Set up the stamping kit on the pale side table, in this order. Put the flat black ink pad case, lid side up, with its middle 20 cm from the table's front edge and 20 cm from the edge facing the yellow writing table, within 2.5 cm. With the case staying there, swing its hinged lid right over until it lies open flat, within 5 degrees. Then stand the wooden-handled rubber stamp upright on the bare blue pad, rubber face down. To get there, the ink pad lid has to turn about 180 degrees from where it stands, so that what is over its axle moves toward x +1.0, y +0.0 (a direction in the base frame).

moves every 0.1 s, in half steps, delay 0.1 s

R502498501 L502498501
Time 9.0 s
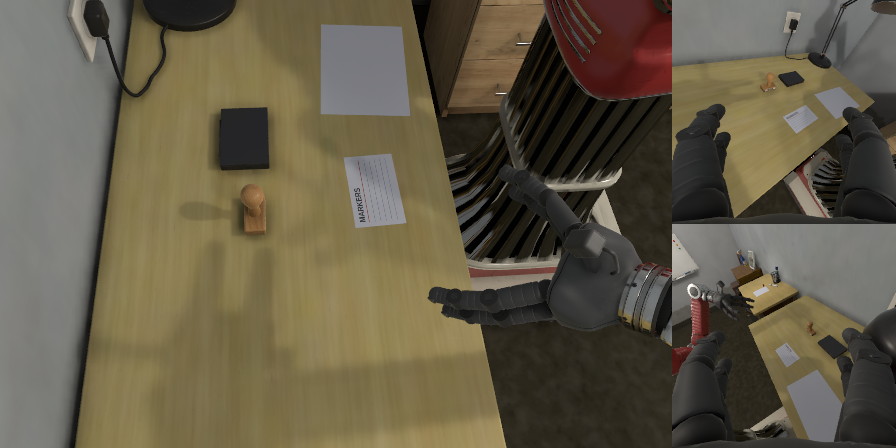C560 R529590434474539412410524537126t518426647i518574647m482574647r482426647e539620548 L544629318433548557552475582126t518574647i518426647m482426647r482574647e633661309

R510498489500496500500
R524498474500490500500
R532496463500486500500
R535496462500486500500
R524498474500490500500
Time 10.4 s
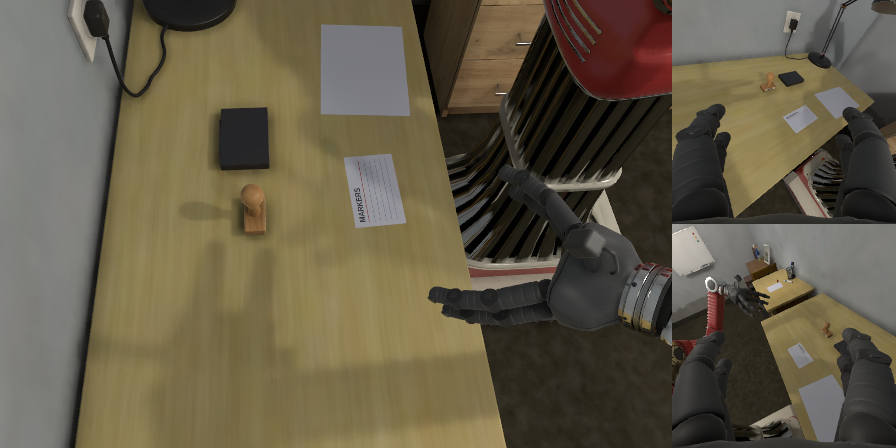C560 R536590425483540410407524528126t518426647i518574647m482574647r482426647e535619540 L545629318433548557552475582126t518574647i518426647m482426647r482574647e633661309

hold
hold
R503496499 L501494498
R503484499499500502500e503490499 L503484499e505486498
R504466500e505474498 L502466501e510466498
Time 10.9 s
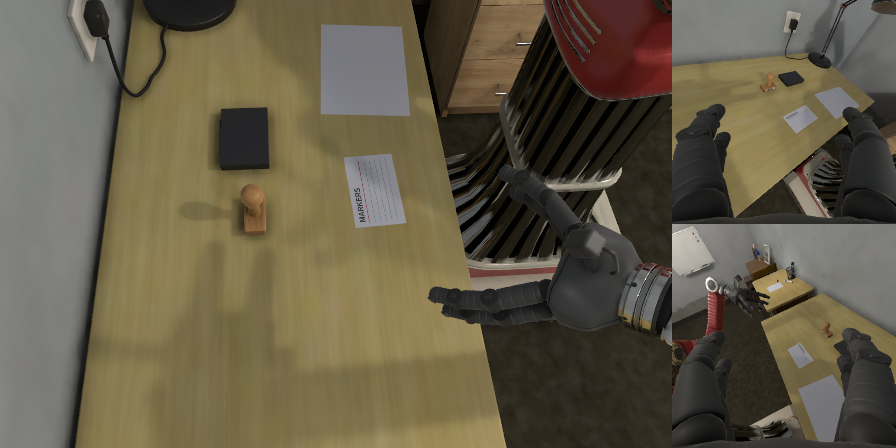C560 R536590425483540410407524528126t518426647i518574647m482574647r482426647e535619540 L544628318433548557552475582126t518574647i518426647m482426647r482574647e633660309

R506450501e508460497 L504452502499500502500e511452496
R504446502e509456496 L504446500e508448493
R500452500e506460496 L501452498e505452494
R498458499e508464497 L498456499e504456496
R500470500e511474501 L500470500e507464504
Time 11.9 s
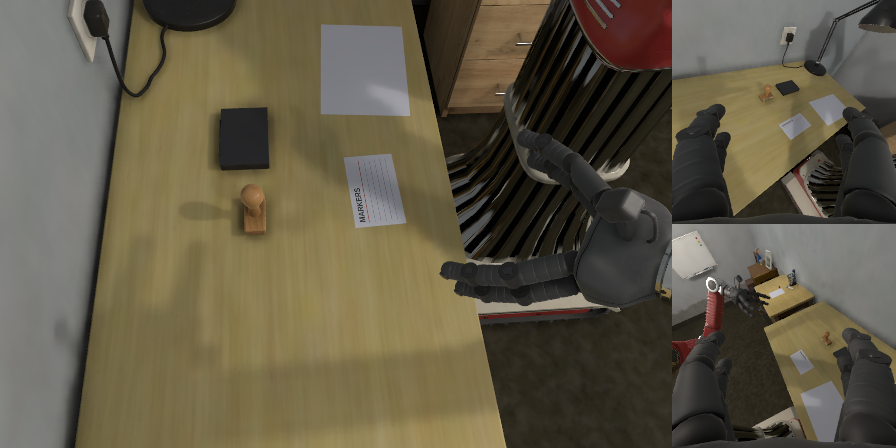C560 R536575425483539410407524528126t518426647i518574647m482574647r482426647e538606539 L544614318434548557552475581126t518574647i518426647m482426647r482574647e636644308

L500496504
L489504517497496501500
L477514533496492500500
L462524548494488499500
L450532560492486498500
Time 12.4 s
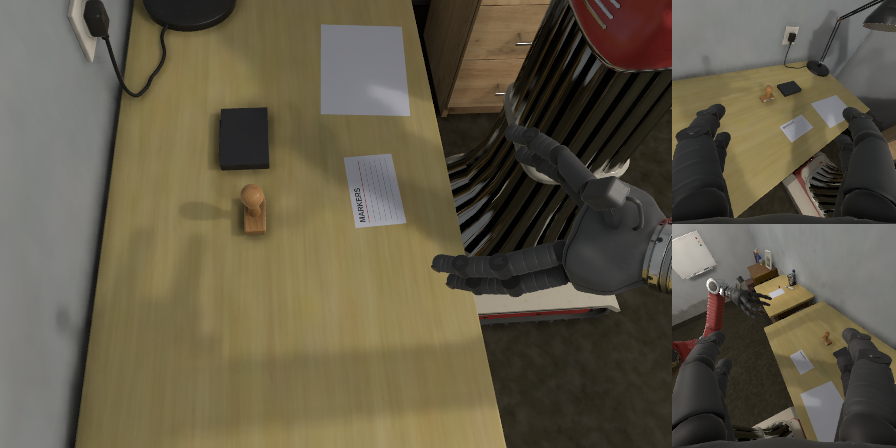C560 R536575425483539410407524528126t518426647i518574647m482574647r482426647e538606539 L541616323431549554549477584126t518574647i518426647m482426647r482574647e636645309

L443538568493484496500
L442540571493482496500
L439540572490482497500
L439540572490482497500
L439540572493482496500
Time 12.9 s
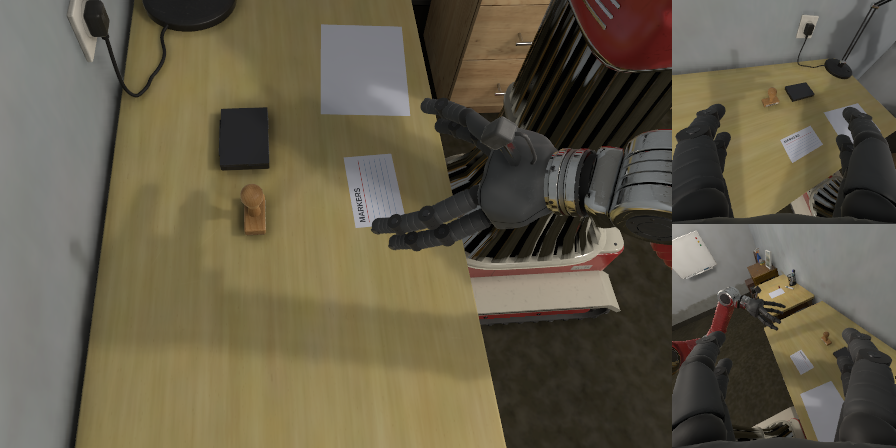C560 R536575425483539410407524528126t518426647i518574647m482574647r482426647e538606539 L525627341426556539535482592126t518574647i518426647m482426647r482574647e631643307

L440540570493482496500e438498493
L441540569492482498500e422512508
L440542570493482496500e411526525
L439542572493482496500e401538544
L439540572493482496500
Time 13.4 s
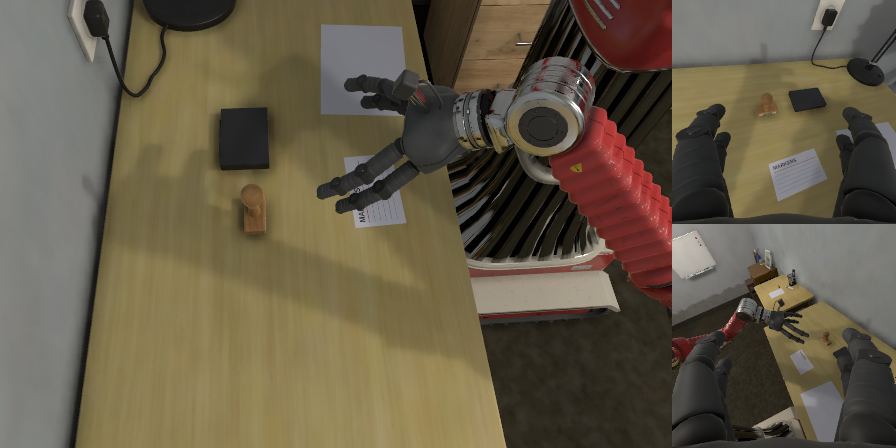C560 R536575425483539410407524528126t518426647i518574647m482574647r482426647e538606539 L508639360424561522519488598126t518574647i518426647m482426647r482574647e610647311

L439542572493484496500
L436542573491484495500
L440540570490482497500
L442538571492482498500
L448534563493486496500
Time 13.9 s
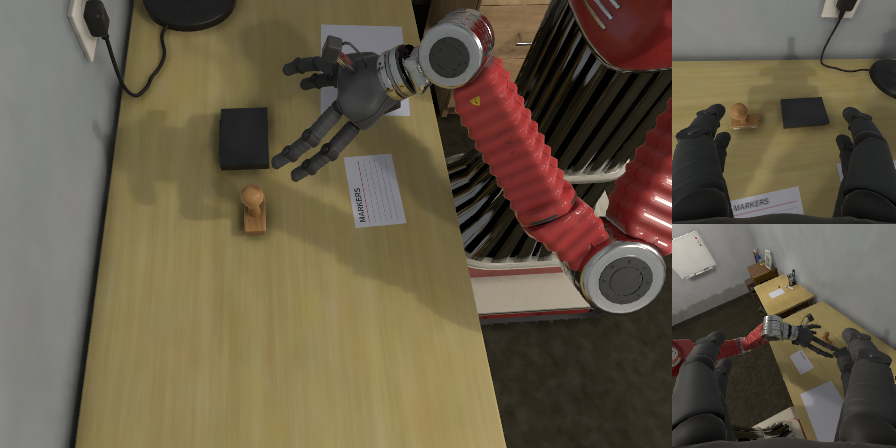C560 R536575425483539410407524528126t518426647i518574647m482574647r482426647e538606539 L491651379424564505503496600126t518574647i518426647m482426647r482574647e587658333

L455530553493488496500e450510564
L465524543495490497500e461504550
L474516534496492498500e473502540
L485508521e486502524
hold
